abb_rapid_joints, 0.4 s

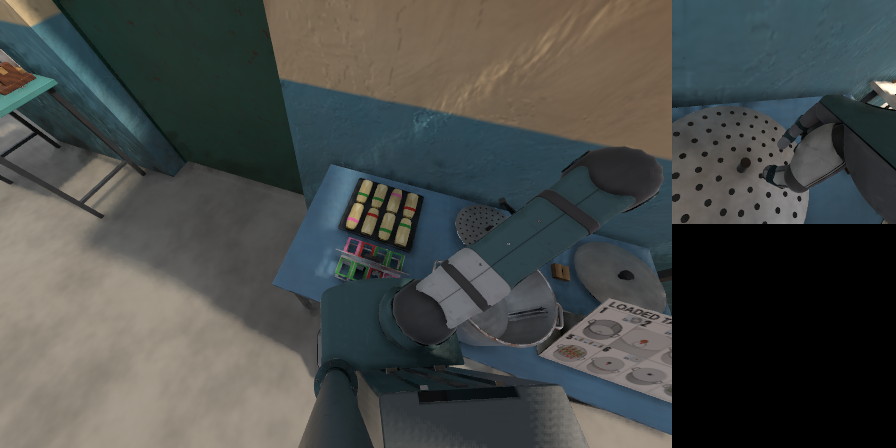R joints 59 50 103 -11 19, 393 -504 132, 20 6 -98, 27 -96 -1, 15, tips 15 26 124, 15 68 125, 6 43 74. Torso joints 721. Base. Head -2 61. Camera 6 170 895, 48 -2 -88, -4 -100 0
MoveAbsJ [59.0,50.3,102.6,-11.1,19.3], vmax, fine, tool0;
g_MoveTo 14.9;
Set_thumb [15.0,25.8,124.2];
Set_index [15.0,68.1,125.4];
Set_middle [6.3,43.3,74.2];
Set_torso [721.1];
Set_base [0.0,0.0,0.0];
Set_head [-2.5,61.1];

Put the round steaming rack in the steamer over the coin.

MoveAbsJ [58.7,52.2,101.5,-12.0,19.2], vmax, fine, tool0;
g_MoveTo 15.0;
Set_thumb [15.1,25.6,124.2];
Set_index [14.8,68.3,125.4];
Set_middle [6.3,43.2,74.2];
